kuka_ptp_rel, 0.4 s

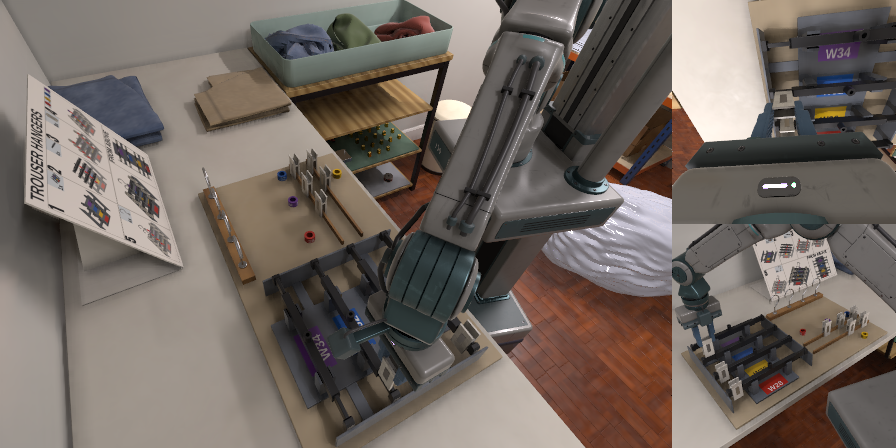R joints -47 47 3 77 -2 57 33, 467 464 140, 0 0 -100, 29 -96 0, 29. Torso joints 521. Base. Camera 602 630 647, -16 -64 -75, -98 20 4

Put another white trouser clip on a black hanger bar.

PTP_REL {A1 -0.36, A2 2.23, A3 -0.34, A4 0.24, A5 -0.39, A6 -2.25, A7 0.37}
GRIP(0.0)
